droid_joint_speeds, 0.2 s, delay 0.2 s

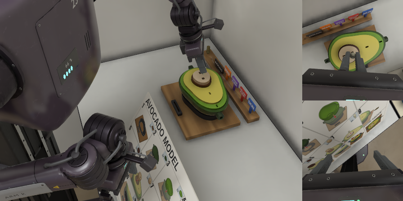R joints -31 8 -27 133 -55 -102 81, 214 -57 198, 8 0 -100, 0 -100 0, 110. L joints 27 105 -82 120 -19 -17 108, 291 459 169, 30 6 -95, 19 -98 0, 14. Torso joints 856. Base. Camera 447 -454 955, -25 66 -71, 95 31 -5

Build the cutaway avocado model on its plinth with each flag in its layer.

[0.00, 0.00, 0.00, 0.00, 0.00, 0.00, 0.00, 0.00, 0.00, -0.01, 0.00, 0.00, 0.01, -0.01, 0.00, 1.00, 0.000, 0.000, 0.000, 0.00]
